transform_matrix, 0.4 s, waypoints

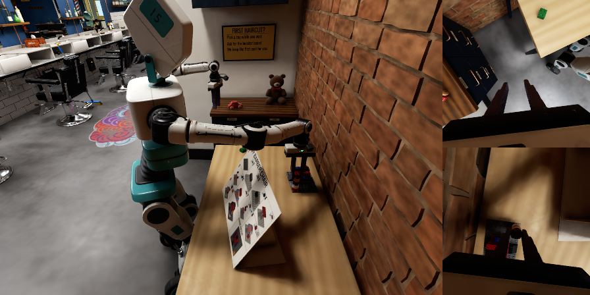R 612 -245 88, -3 -9 -99, -94 33 0, 30. L 420 460 219, 0 0 -100, -66 -75 0, 44. Base. Camera 43 -997 819, 22 82 -53, 96 -29 -5
right matrix: -0.326 -0.945 -0.033 0.612 -0.940 0.328 -0.095 -0.245 0.100 0.000 -0.995 0.088; gripper: 0.030
left matrix: 0.750 -0.661 -0.002 0.420 -0.661 -0.750 0.000 0.460 -0.001 0.001 -1.000 0.219; gripper: 0.044
base: 0.000 0.000 0.000

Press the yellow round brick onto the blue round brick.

right matrix: -0.327 -0.945 -0.033 0.610 -0.940 0.329 -0.095 -0.245 0.101 0.000 -0.995 0.082; gripper: 0.020
left matrix: 0.750 -0.661 -0.002 0.420 -0.661 -0.750 0.000 0.460 -0.002 0.001 -1.000 0.219
